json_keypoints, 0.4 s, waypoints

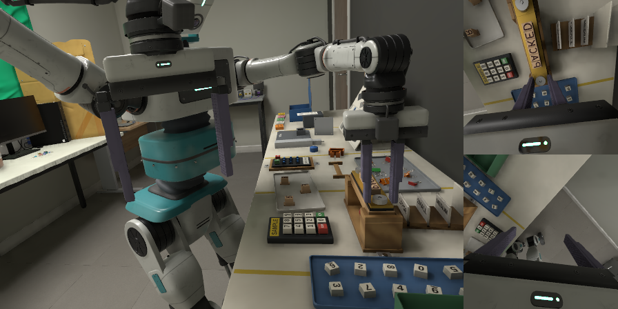R 385 -331 240, 0 -1 -100, -48 -88 1, 128. L 573 -10 111, 0 0 -100, 92 39 0, 34. Base. Camera 688 -567 378, -62 73 -29, 78 62 -12
{"right": {"points": [385.3, -329.9, 360.3, 420.7, -265.6, 239.9, 349.8, -395.5, 240.7]}, "left": {"points": [573.0, -10.3, 230.5, 597.9, 0.5, 110.5, 547.8, -20.5, 110.5]}, "base": [0.0, 0.0, 0.000]}

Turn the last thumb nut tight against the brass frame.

{"right": {"points": [385.3, -329.9, 360.6, 420.7, -265.7, 240.2, 349.8, -395.6, 241.0]}, "left": {"points": [572.5, -10.8, 230.5, 588.3, -16.2, 110.5, 557.0, -5.0, 110.5]}}
